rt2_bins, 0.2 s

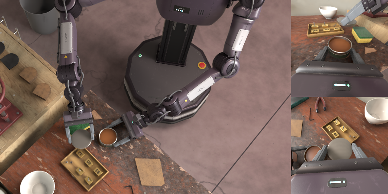R 663 -357 837, 66 23 -71, 32 -95 0, 82. L 612 -235 778, 50 -79 -37, -85 -53 0, 74. Camera 1192 -141 2556, -40 1 -92, -14 99 7

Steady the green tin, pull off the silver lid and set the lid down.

0 140 96 128 127 127 98 89 128 128 128 128 128 128 108
